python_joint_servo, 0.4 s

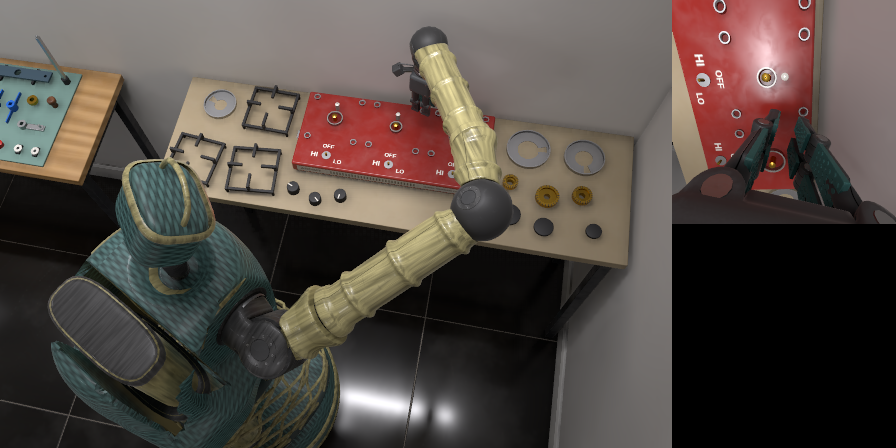R joints 123 27 58 91 -60 -76 -47, 796 -83 966, -1 0 -100, 99 15 -1, 22. Torso joints 507. Base. Camera -60 -636 2482, 27 31 -91, 63 -77 -8
arm.servo_j([2.146, 0.473, 1.007, 1.585, -1.046, -1.328, -0.822])
arm.gripper.move(0.022)
torso.move(0.507)
base.move(0.000, 0.000, 0.000)

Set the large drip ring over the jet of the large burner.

arm.servo_j([2.163, 0.534, 0.905, 1.494, -1.032, -1.322, -0.493])
torso.move(0.508)
